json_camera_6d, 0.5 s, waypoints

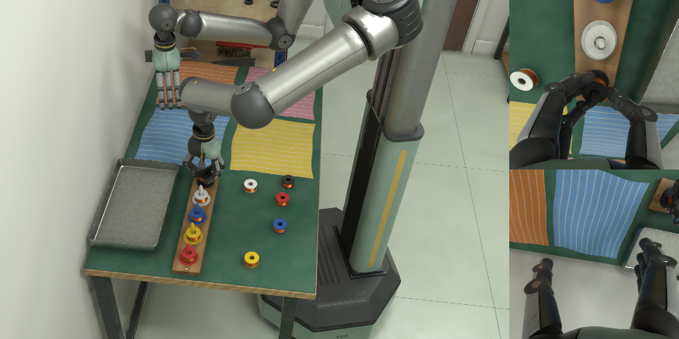R -251 -238 1761, -4 70 71, 17 71 -69, 126, tips 0 -75 145, 23 74 147, 0 74 147, -23 74 147. L -141 11 1727, -3 70 71, -99 -9 5, 32, tips 0 26 144, 23 -8 147, 0 -23 146, -23 -1 146. Base. Camera 1294, 4 -70 -71
{"right": {"position": [-0.251, -0.238, 1.761], "rotation": [0.985, -0.093, 0.145, 0.167, 0.708, -0.686], "gripper": 0.126, "thumb": [0.000, -0.075, 0.145], "index": [0.023, 0.074, 0.147], "middle": [0.000, 0.074, 0.147], "ring": [-0.023, 0.074, 0.147]}, "left": {"position": [-0.141, 0.011, 1.727], "rotation": [-0.097, 0.707, -0.700, -0.995, -0.089, 0.048], "gripper": 0.032, "thumb": [0.000, 0.026, 0.144], "index": [0.023, -0.008, 0.147], "middle": [0.000, -0.023, 0.146], "ring": [-0.023, -0.001, 0.146]}, "base": [0.000, 0.000, 0.000]}

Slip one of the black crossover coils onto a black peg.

{"right": {"position": [-0.252, -0.238, 1.761], "rotation": [0.985, -0.092, 0.145, 0.167, 0.708, -0.686], "gripper": 0.126, "thumb": [0.000, -0.075, 0.145], "index": [0.023, 0.074, 0.147], "middle": [0.000, 0.074, 0.147], "ring": [-0.023, 0.074, 0.147]}, "left": {"position": [-0.141, 0.022, 1.737], "rotation": [-0.096, 0.707, -0.700, -0.995, -0.091, 0.046], "gripper": 0.017, "thumb": [0.000, 0.014, 0.141], "index": [0.023, -0.002, 0.143], "middle": [0.000, -0.016, 0.144], "ring": [-0.023, 0.003, 0.145]}, "base": [0.000, 0.000, 0.000]}
